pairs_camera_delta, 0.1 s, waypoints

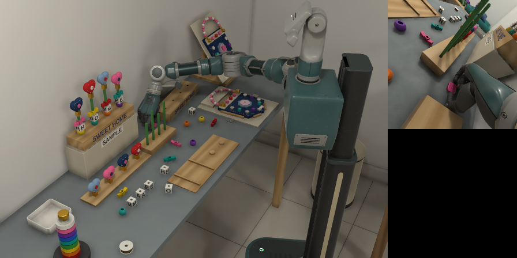R -173 -11 2038, 0 82 57, -34 53 -77, 18, tips 17 24 106, 17 71 108, 6 43 75, -10 40 66, -21 39 60. Base. Camera 1155, 0 -82 -57

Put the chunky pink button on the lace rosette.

position x=+0 y=+0 z=+0 grip=-7 thumb thumb_x=+1 thumb_y=+5 thumb_z=+0 index index_x=+0 index_y=-6 index_z=+0 middle middle_x=-1 middle_y=+0 middle_z=+0 ring ring_x=+0 ring_y=+0 ring_z=-1 little little_x=-1 little_y=+0 little_z=+0 | base forward=+0 left=+0 turn_left=+0.0
